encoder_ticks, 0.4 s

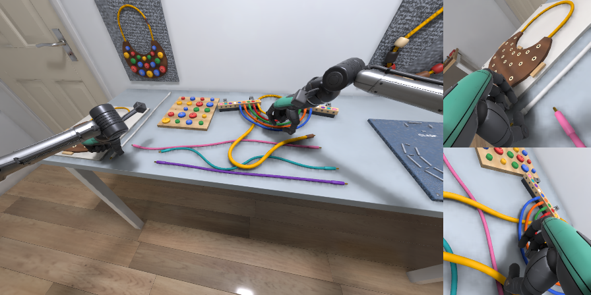R joints 107 38 -89 84 88 -54 3, 655 -82 54, 0 0 -100, 72 69 0, 16, tips 17 26 106, 17 69 108, 6 43 75, -10 40 66, -21 39 59. L joints 67 73 -56 111 31 -103 102, 530 464 13, 6 20 -98, -29 -93 -21, 6, tips 18 -32 105, 18 -63 107, 6 -43 73, -10 -40 65, -21 -39 59. Torso joints 125. Base. Head 10 27. Camera 217 16 379, 70 16 -69, 17 -98 -5
3261,2485,1036,3008,3045,1434,2081,16,17,26,106,17,69,108,6,43,75,-10,40,66,-21,39,59,2808,2881,1416,3311,2397,882,3204,6,18,-32,105,18,-63,107,6,-43,73,-10,-40,65,-21,-39,59,125,0,0,2048,2164,2357

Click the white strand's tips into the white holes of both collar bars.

3260,2482,1036,3004,3045,1434,2080,16,17,25,106,17,69,108,6,43,75,-10,40,66,-21,39,59,2786,2878,1405,3299,2382,909,3219,8,18,-30,106,18,-63,108,6,-43,74,-10,-40,66,-21,-39,59,125,0,0,2048,2165,2357
